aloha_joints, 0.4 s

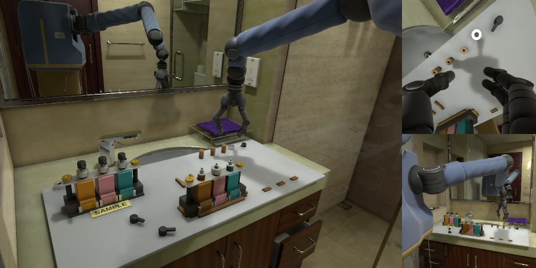R joints 112 44 -140 70 -62 27 -108, 877 -604 947, -2 1 -100, -74 -67 0, 61, tips 0 -43 176, 15 41 178, -15 41 178. Torso joints 733. Base. Camera 192 242 1348, 67 -65 -37, -68 -73 6
[1.950, 0.776, -2.452, 1.214, -1.087, 0.470, -1.877, 0.40, 0.000, -0.043, 0.176, 0.015, 0.041, 0.178, -0.015, 0.041, 0.178, 0.733, 0.000, 0.000, 0.000]

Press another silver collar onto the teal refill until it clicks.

[1.755, 0.701, -2.417, 0.864, -1.068, 0.558, -2.233, 0.40, 0.000, -0.042, 0.176, 0.015, 0.041, 0.178, -0.015, 0.041, 0.178, 0.733, 0.000, 0.000, 0.000]
